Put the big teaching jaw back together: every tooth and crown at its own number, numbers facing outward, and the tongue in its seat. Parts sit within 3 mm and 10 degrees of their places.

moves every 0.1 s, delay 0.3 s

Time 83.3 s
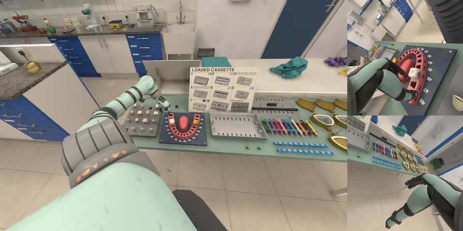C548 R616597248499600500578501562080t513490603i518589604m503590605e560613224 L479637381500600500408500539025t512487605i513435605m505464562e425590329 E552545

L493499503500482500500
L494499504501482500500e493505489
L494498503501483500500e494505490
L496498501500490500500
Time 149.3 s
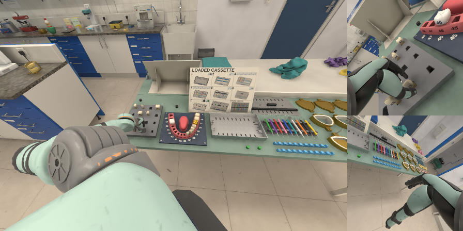C548 R616597249499600500578501562080t513490603i518589604m503590605e560613224 L444652363500600500490500401017t513481605i513440606m506463562e394583288 E552545

Lt499495500i500506500
Lt500495500i501507500
Lt500496498i501506498
Lt501491497i502510496m500500498
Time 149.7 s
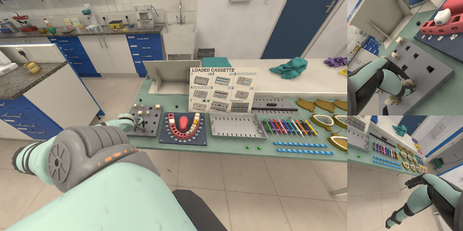C548 R616597249499600500578501562080t513490603i518589604m503590605e560613224 L444652363500600500490500401008t513475605i513447606m506463562e394583288 E552545

Lt501486495i502514494m500500497
Lt502486495i502513495
L500496499t502485495i502513495m500500497
L500491498
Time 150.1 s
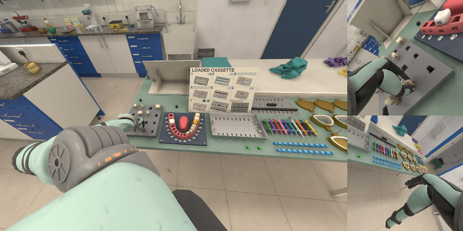C548 R616597249499600500578501562080t513490603i518589604m503590605e560613224 L444652363500600500490500401006t513475605i513450605m506463561e394583288 E552545

L500485498m500500497
L500479499
L502471499
L506465498500499500500m500500498e494480506
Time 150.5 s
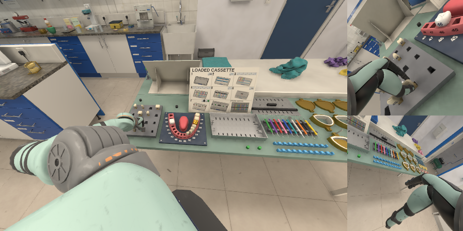C548 R616597249499600500578501562080t513490603i518589604m503590605e560613224 L444650362500600500490500401005t513474604i513449605m506463558e394582288 E552545

L518466496500497500500e498488511
L534473493500497500500e506503519
L546482491500497500500m500500498e513515527
L551492490500497500500e520521534
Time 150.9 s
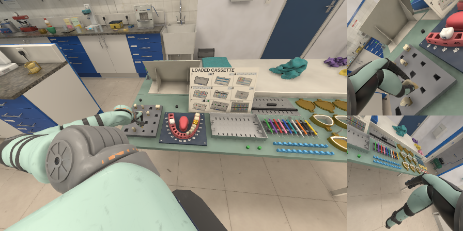C548 R616597249499600500578501562080t513490603i518589604m503590605e561613224 L446637362500600500491500400005t513474604i513450605m506463556e391575289 E552545

L553497490500497500500
L553498489500497500500
L552498489500497499500
L552498489500496499500
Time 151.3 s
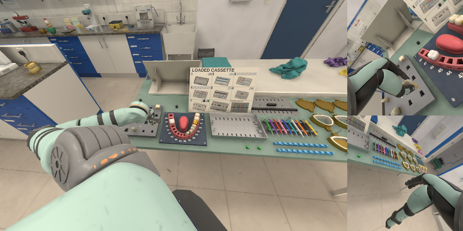C548 R616597249499600500578501562080t513490603i518589604m503590605e560613224 L464631359500600500496500400005t513474604i513449605m506463554e397580301 E552545

L552499489500496500500
L552501489500497500500
L544504491
L529508493500499500500
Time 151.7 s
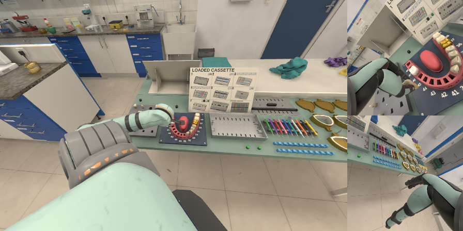C548 R616598249499600500578501562080t513490603i518589604m503590605e560613223 L490631354500600501502501400005t513474604i513449605m506463553e414595315 E552545

L514508495
L504504497
Le500498503
hold
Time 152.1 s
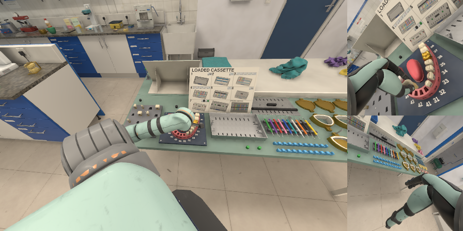C548 R615598249499600500578501562080t513490603i518589604m503590605e560613223 L506634351500600501505501400005t513474604i513449605m506463553e434608318 E552545

hold
L499506501499500499500
L498515502
L498519501500501500500
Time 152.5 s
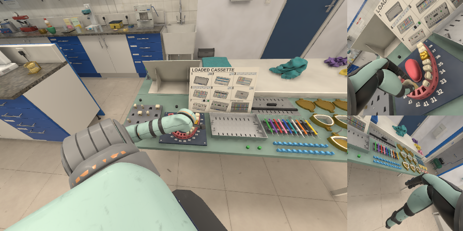C548 R615597249499600500578501562080t513490603i518589604m503590605e560613224 L507635350500600501505501400005t513474604i513449605m506463553e436608319 E552545

L499519499
L500516499
L500513498e500498501
L500510498
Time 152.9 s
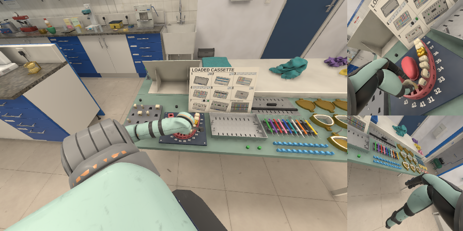C548 R615597249499600500578501562080t513490603i518589604m503590605e560613224 L507642351500600500504500400005t513474604i513449605m506463553e434607319 E552545

L500507499
L500504499
L500503499
hold
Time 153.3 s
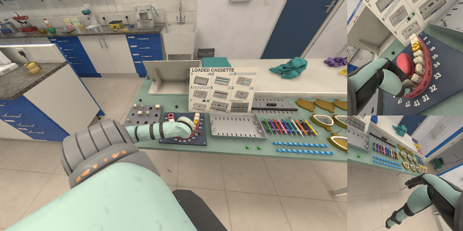C548 R615598249499600500578501562080t513490603i518589604m503590605e560613224 L507649351500600500504500400005t513474604i513450605m506463553e433607319 E552545

hold
hold
Lt501493498i501507498
Lt500499500i500501500
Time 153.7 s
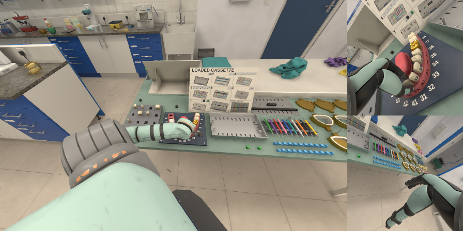C548 R615598249499600500578501562080t513490603i518589604m503590605e560613224 L507650351500600500504500400005t513474604i513450605m506463553e433607319 E552545

Lt500501500i500499500
Lt500501500i500498500
Lt500502500i500498500
Lt500502500i500497500
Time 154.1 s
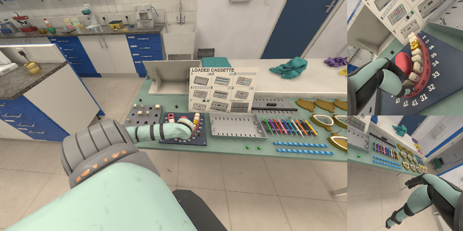C548 R615598249499600500578501562080t513490603i518589604m503590605e560613224 L507650351500600500504500400007t513475605i513449606m506463553e433607319 E552545

Lt500505500i500494500m500500502
Li500494500m500501506
Lt500502500
Lm500500506
hold
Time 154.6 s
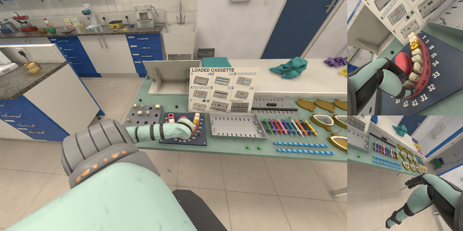C548 R615598249499600500578501562080t513490603i518589604m503590605e560613224 L507650351500600500504500400013t513479605i513444605m506463554e433607319 E552545

Lm499500503
L500495499
L500489499
L500482499
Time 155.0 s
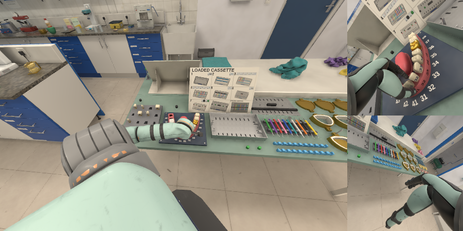C548 R615598249499600500578501562080t513490603i518589604m503590605e560613224 L507650351500600500504500400016t513481605i513441606m506463561e433607319 E552545

L500476498
L494476504t500501500i500499500e497494505
L484480513e485484509
L473486522500501501500
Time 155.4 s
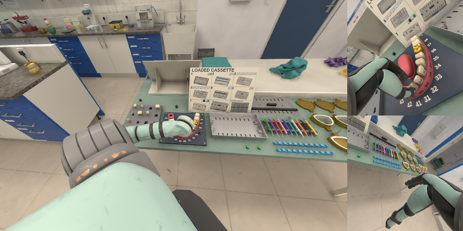C548 R615598249499600500578501562080t513490603i518589604m503590605e560613224 L507645351501600500504500400016t513480605i513441606m505464562e433607319 E552545

L465492529500502500500
L461496533500503500500
L460497534
L461498534501502500500
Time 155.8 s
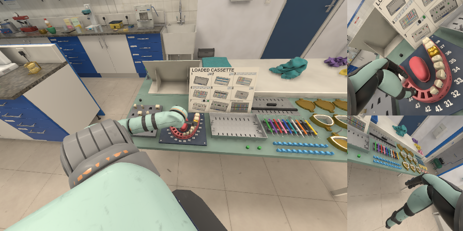C548 R615598249499600500578501562080t513490603i518589604m503590605e560613224 L498638359500600499503499400017t513481605i513440606m505464562e427601322 E552545

L461498533501502500500
L461498533501502500500
L461498534501502501500
L460498533501502501500
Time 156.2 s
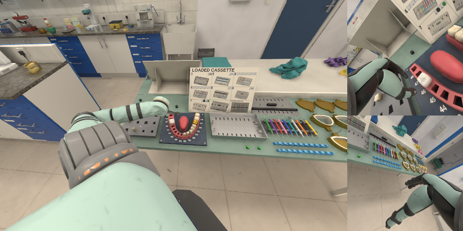C548 R616597249499600500578501562080t513490603i518589604m503590605e560613224 L483637372500600499500499400017t513481605i513440606m505464562e413586321 E552545

L460498533500502500500
L461498533500502500500e496484503
L461499533501502500500e499486505
L461499533501502500500e502491506
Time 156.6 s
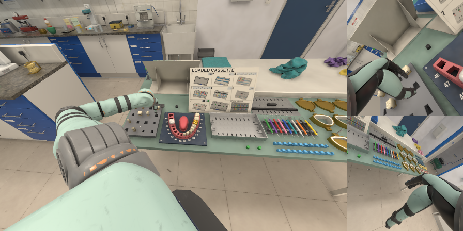C548 R616597249499600500578501562080t513490603i518589604m503590605e560613223 L463637390500600499496499400017t513481605i513440606m505464562e407577320 E552545

L461500533501502500500
L465505529501502501500
L473512522
L483518513
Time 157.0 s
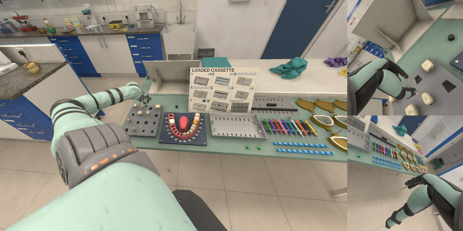C548 R616598249499600500578501562080t513490603i518589604m503590605e560613223 L448638404500600499493499400017t513481605i513440606m505464562e406571322 E552545

L494521504
L500520499500501500500
L501516498
L501511498501500500500
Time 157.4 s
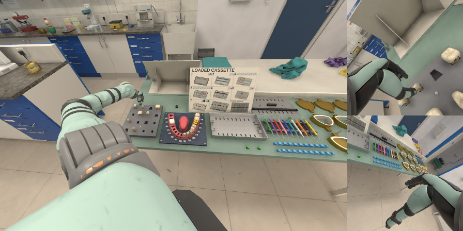C548 R616598248499600500578501562080t513490603i518589604m503590605e561613223 L435644415500600500491500400017t513481605i513440606m505464562e411574325 E552545

L500506498
L501502498
hold
L500498499
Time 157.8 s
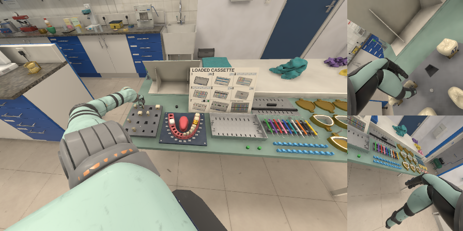C548 R616598248499600500578501562080t513490603i518589604m503590605e560613223 L435651415500600500490500400017t513481605i513440606m505464562e413580326 E552545

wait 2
Lt500494500i500506500
hold
Li500506500
Lt500495500i500506500
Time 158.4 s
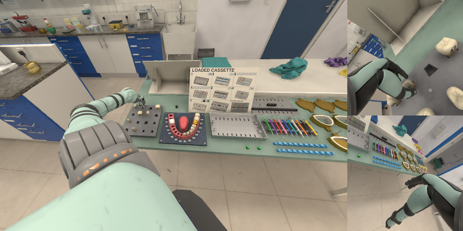C548 R616598248499600500578501562080t513490603i518589604m503590605e560613223 L435652415500600500490500400017t513481605i513440606m505464562e414580326 E552545

Lt500496500i500506500
Lt500496500i500506500
Lt500497499i500505498
Lt500491497i501509496m500500498
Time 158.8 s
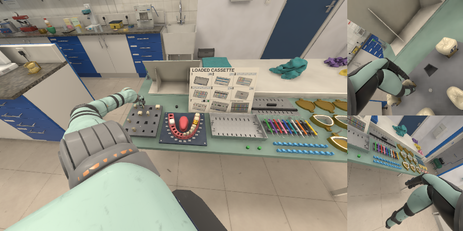C548 R616598248499600500578501562080t513490603i518589604m503590605e560613223 L435652415500600500490500400007t513475605i513447606m505464562e414580326 E552545

Lt501486495i502513494m501500497
hold
L500496498t502486496i502513496m500500497
L500491498m500500497
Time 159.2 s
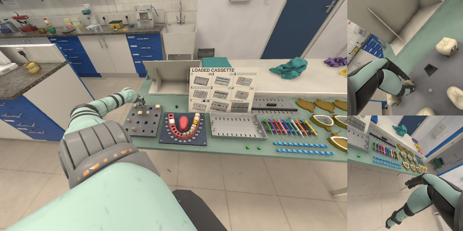C548 R616598249499600500578501562080t513490603i518589604m503590605e560613223 L435652415500600500490500400006t513474605i513450605m505464561e414580326 E552545

L500484498
L500478498
L500472497m500500497
L503466495500501500500
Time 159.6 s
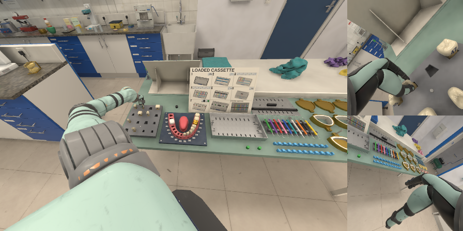C548 R616598248499600500578501562080t513490603i518589604m503590605e560613223 L435650415500600500490500400005t513473604i513449605m505463558e413579325 E552545

L512466488500502500500
L523471477499502500500m500500498
L530480470499502500500
L535491466500502499500
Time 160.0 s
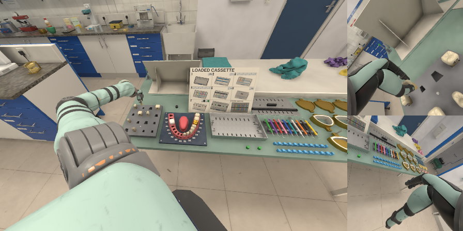C548 R616598248499600500578501562080t513490603i518589604m503590605e561613223 L437637413500600501489501401005t513473604i513449606m506463555e409571325 E552545

L537497465500503499500m500499499
L537498464
L536499464499502500500
L536499465499503500500
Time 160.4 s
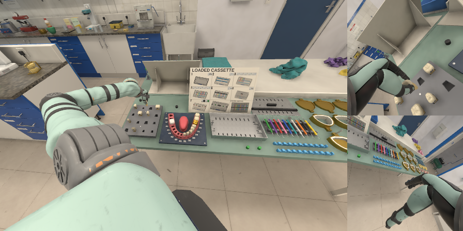C548 R616598249499600500578501562080t513490603i518589604m503590605e561613223 L448631402500600500487500401004t513473604i513449606m506463553e404564321 E552545

L537498464
L537498464500502499500
L537499465500503499500
L537498465
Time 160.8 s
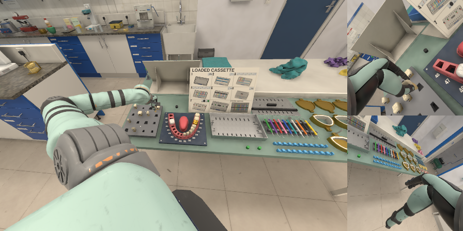C548 R616598249499600500578501562080t513490603i518589604m503590605e561613223 L467631385499600500483500402005t513473604i513449606m506462553e404567320 E552545

L536498465499502500500
L536498465499503500500
L537499464499503499500
L536501465500502499500
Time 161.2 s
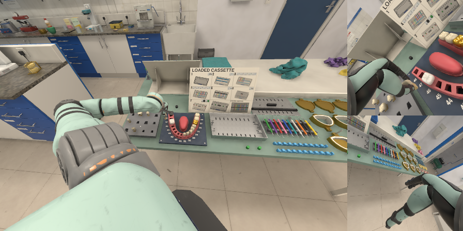C548 R616598249499600500578501562080t513490603i518589604m503590605e560613223 L483631370500600501480500402005t513473604i513449606m506462553e407572323 E552545

L530505471500502500500
L520510480499502500500
L510509489
L503503495
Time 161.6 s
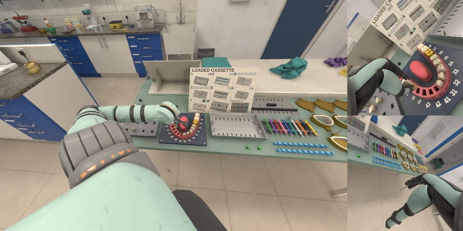C548 R616598249499600500578501562080t513490603i518589604m503590605e560613223 L497632356500600501477500403005t513473604i513449606m506462553e417583327 E552545

hold
hold
hold
L500507501
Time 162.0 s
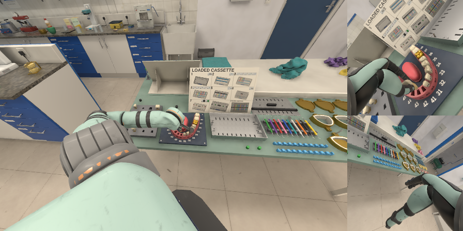C548 R616598249499600500578501562080t513490603i518589604m503590605e560613223 L503635351500600500475500403005t513473604i513449606m506462553e422590327 E552545

L501516502
L501520501
L500520500
L499516499
L499513498
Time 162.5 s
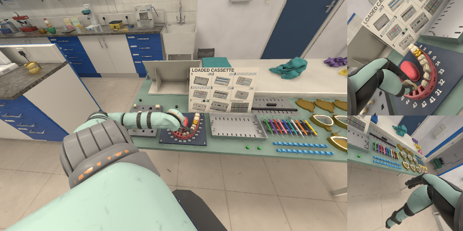C548 R616598249499600500578501562080t513490603i518589604m503590605e560613223 L503639352500600499475499403005t513473604i513449606m506462553e422592326 E552545

L499510498e501503499
L500507498e501502500
L500504499e501502499
L500502499e501501499
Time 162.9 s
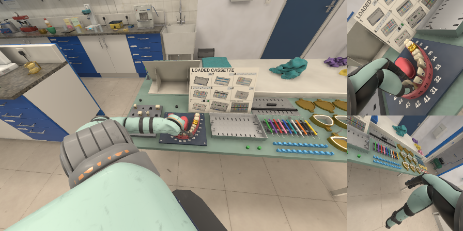C548 R616598249499600500578501562080t513490603i518589604m503590605e560613223 L503647352500600499475499403005t513473604i513449606m506462553e423595324 E552545

L500501499e501501500
Le500501500
hold
hold
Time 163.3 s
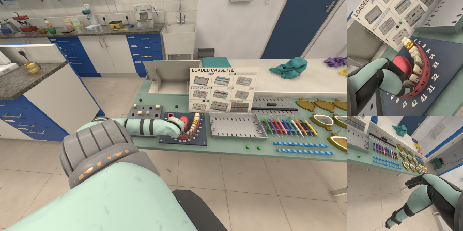C548 R616598249499600500578501562080t513490603i518589604m503590605e560613224 L503650352500600500475500403005t514474605i513450605m506462553e423595324 E552545

L500499499501499500500t500490497i502509497
Lt500496499i501503499
L500499500500500500500t500501500i500499500
Lt500501500i499499500
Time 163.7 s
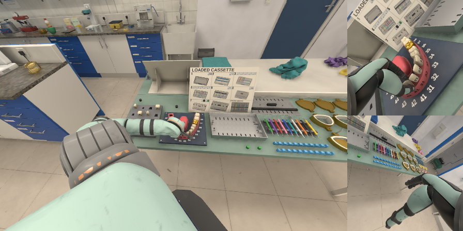C548 R615597249499600500578501562080t513490603i518589604m503590605e560613224 L503650351500600500475500403005t514474605i513450605m506462553e423595323 E552545

Lt500501500i499498500
Lt500502500i499497500
Lt500505500i500493500m500500501
Lt500506500i500493500m500500502
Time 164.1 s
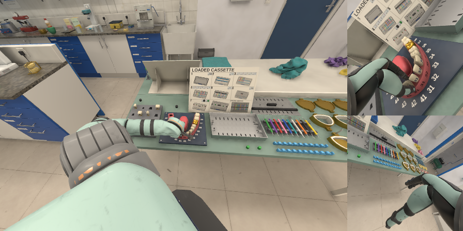C548 R615597249499600500578501562080t513490603i518589604m503590605e560613224 L503650352500600500476500403009t514477605i513449606m506462553e423596323 E552545

Lt499504500m500501506
Lt499500500m500500505
Lm500500505
Lm500500505
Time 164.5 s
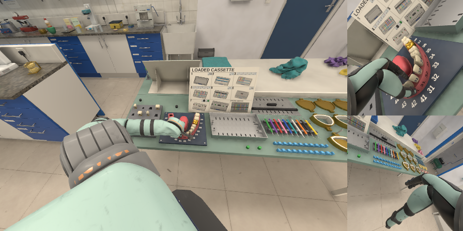C548 R615597249499600500578501562080t513490603i518589604m503590605e560613224 L503650352500600500476500403017t513481605i513442606m506462554e423596323 E552545

L500497498m500500502
L499492498m500500502
L499485499
L500479499
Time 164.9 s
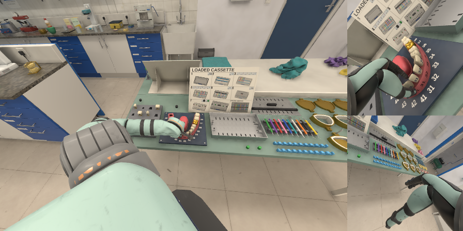C548 R615597249499600500578501562080t513490603i518589604m503590605e560613224 L503650351500600500476500403016t513481605i513441606m506463561e423596323 E552545

L498476499t500501500i500499500
L487477504e488479506
L475482508500499500500e478469503
L464489512500498500500
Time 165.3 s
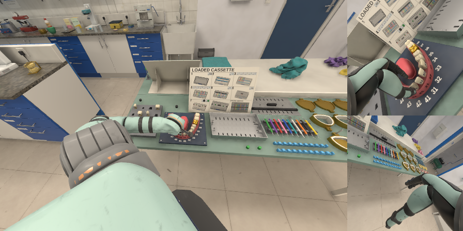C548 R615597249499600500578501562080t513490603i518589604m503590605e560613224 L503643351500600500476500403016t513481605i513441606m506463562e422594324 E552545

L456494515501497500500
L453497515501497500500
L453498515500498500500
L454499516500498501500
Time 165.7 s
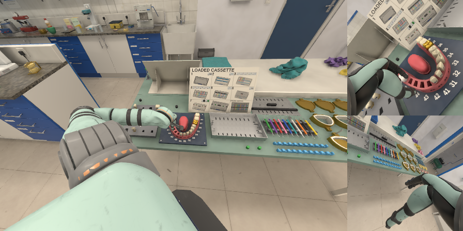C548 R615598249499600500578501562080t513490603i518589604m503590605e560613224 L490638356500600500478500403018t513481605i513440606m506463562e413582324 E552545

L454499516501497501500
L453499516
L453499516500498500500
L453498515500497500500
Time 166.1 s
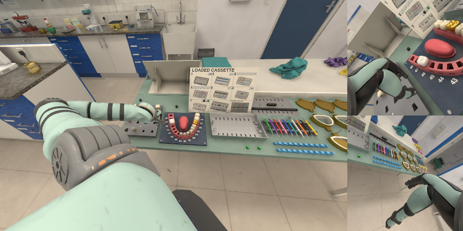C548 R616598249499600500578501562080t513490603i518589604m503590605e560613224 L470637364500600500481500402018t513481605i513440606m506463562e401566317 E552545

L453498515501497501500e489493480
L453499516501497501500e489506476
L453499516e491513477
L453500516501497501500e494514481
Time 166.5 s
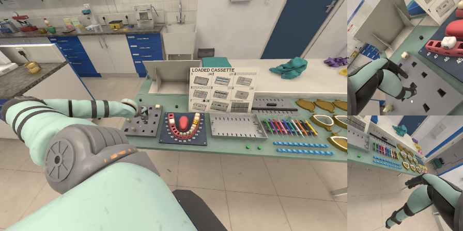C548 R616597249499600500578501562080t513490603i518589604m503590605e560613224 L449637371501600500485500401018t513481605i513440606m506463562e395557309 E552545

L455503515501497501500e497516486
L464509511500498500500e500522489
L474515508e502520494
L487519504501499501500
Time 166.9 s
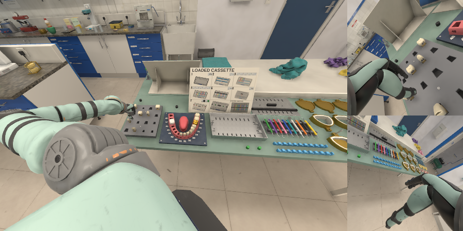C548 R616598249499600500578501562080t513490603i518589604m503590605e561614223 L430638378500600500488500401018t513481605i513440606m506463562e391561299 E552545

L497520500
L500517499
L501513499
L501508499
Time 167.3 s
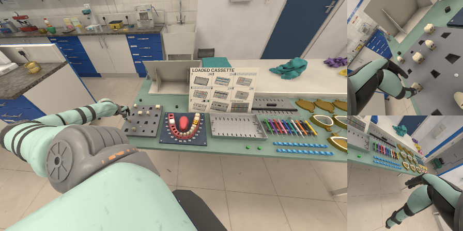C548 R616598249499600500578501562080t513490603i518589604m503590605e561614223 L418646382500600501490501400018t513481605i513440606m506463562e392569297 E552545

L500503499
L500500499
L500499499
hold
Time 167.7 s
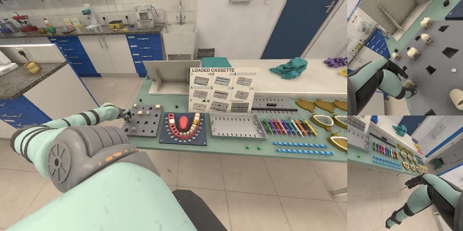C548 R616598249499600500578501562080t513490603i518589604m503590605e561614223 L418651382500600501490501400018t513481605i513440606m506463562e393574297 E552545

hold
L500498498
L500498498499500500500t500495500i500504500
Lt500493500i500506500
Li500506500
Lt500494500i500506500
